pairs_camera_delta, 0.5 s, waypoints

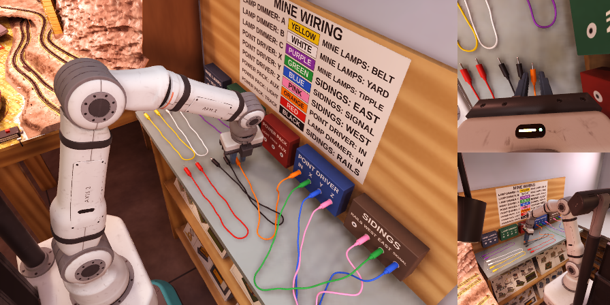R 27 17 1002, -8 53 84, 94 -25 25, 21. Camera 727, -2 -72 -69

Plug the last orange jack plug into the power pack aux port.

position x=+0 y=+4 z=+4 rotation rx=+0.0 ry=+0.1 rz=+0.0 grip=-21
